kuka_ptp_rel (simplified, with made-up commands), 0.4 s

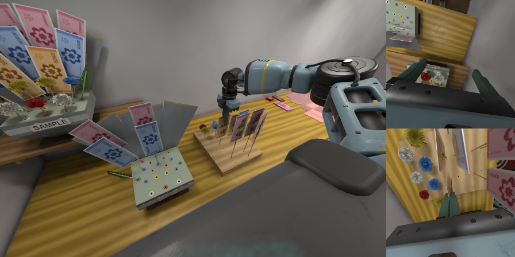R joints 119 53 -124 80 -74 76 111, 505 -421 246, -1 -1 -100, -100 -1 1, 0. L joints 138 35 -107 53 -68 115 -162, 500 359 570, 0 1 -100, 1 100 1, 110. Torso joints 517. Base. Head -26 41. Camera 88 -37 649, 68 -33 -66, -43 -90 0

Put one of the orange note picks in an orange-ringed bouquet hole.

R: PTP_REL {A1 3.81, A2 0.25, A3 2.18, A4 0.79, A5 1.01, A6 5.01, A7 -3.67}
R: GRIP(0.0)
L: PTP_REL {A1 0.07, A2 0.03, A3 0.01, A4 0.06, A5 0.01, A6 0.01, A7 0.03}
